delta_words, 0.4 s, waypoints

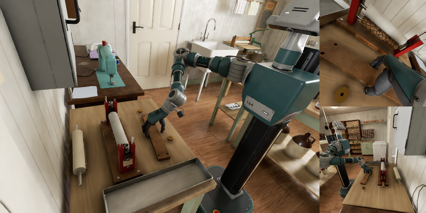R 31 578 634, 1 100 0, -95 0 -31, 70, tips 15 4 124, 24 89 126, 6 89 125, -10 40 66, -22 39 60. Base. Camera 1339, 6 55 84, 99 -10 0

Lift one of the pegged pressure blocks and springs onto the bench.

R left 9 up 60 near 29 tipnear 1 cw 11 tipleft 2 close 25t500512500i499489500m500488500r500501499l500500500 B500500500
